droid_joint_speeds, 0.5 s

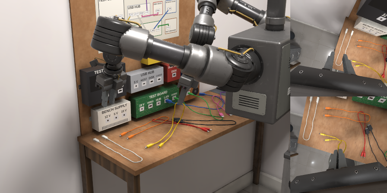R joints 121 -13 -111 119 -57 -2 22, 393 54 180, 27 9 -96, 31 -95 0, 3. L joints 118 45 -115 112 -71 3 -30, 543 319 226, 26 -3 -97, -9 -100 0, 26. Torso joints 727. Base. Camera -486 1358 780, 59 -73 -35, -78 -63 -2

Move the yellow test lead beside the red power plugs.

[-0.44, -0.01, -0.28, 0.20, -0.17, -0.41, 0.76, 1.00, 0.00, -0.01, 0.00, 0.00, 0.00, 0.00, 0.00, 0.76, 0.000, 0.000, 0.000, 0.000]
